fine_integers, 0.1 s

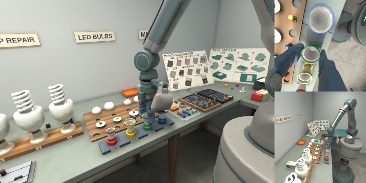R 359 237 62, -6 0 -100, -100 -1 6, 50. Base. Camera -42 502 385, 82 -43 -37, -48 -87 -6
35886,23657,6241,21988,-21865,-684,4961,0,0,0

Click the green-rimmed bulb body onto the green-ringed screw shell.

35966,23697,6483,21953,-21858,-706,3625,6,4,0
